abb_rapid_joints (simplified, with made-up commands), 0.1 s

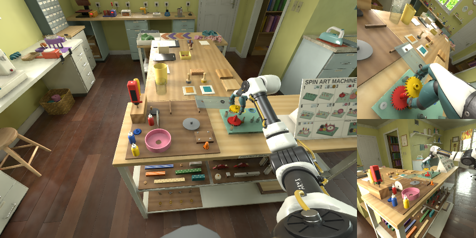R joints 32 46 75 45 -73 -6, 536 -559 106, 0 0 -100, 100 -10 0, 56, tips 15 10 125, 24 81 125, 6 81 125, -11 43 56, -22 42 51. Torso joints 390. Base. Head -23 42. Camera 76 -38 617, 67 -28 -69, -39 -92 0
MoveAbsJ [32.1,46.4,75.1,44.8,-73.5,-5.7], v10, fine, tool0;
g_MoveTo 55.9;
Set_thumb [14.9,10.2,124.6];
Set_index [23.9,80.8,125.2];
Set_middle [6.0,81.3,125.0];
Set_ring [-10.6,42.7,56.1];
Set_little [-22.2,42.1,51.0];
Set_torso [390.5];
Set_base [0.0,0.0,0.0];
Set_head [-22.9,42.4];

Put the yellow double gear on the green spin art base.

MoveAbsJ [25.8,54.0,76.8,51.5,-69.7,-2.5], v400, fine, tool0;
g_MoveTo 40.9;
Set_thumb [15.8,25.5,123.5];
Set_index [22.7,72.6,124.4];
Set_middle [6.3,74.5,123.5];
Set_ring [-10.8,42.9,55.7];
Set_little [-21.5,41.3,50.7];
